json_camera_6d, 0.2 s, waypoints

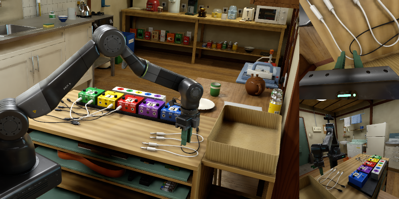R 150 171 1384, -5 93 37, 62 -26 74, 22. Base. Camera 720, 5 -93 -37
{"arm": {"position": [0.150, 0.171, 1.384], "rotation": [-0.787, -0.266, 0.557, 0.615, -0.261, 0.744], "gripper": 0.022}, "base": [0.000, 0.000, 0.000]}

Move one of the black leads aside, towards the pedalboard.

{"arm": {"position": [0.150, 0.175, 1.384], "rotation": [-0.790, -0.260, 0.555, 0.611, -0.261, 0.747], "gripper": 0.022}, "base": [0.000, 0.000, 0.000]}
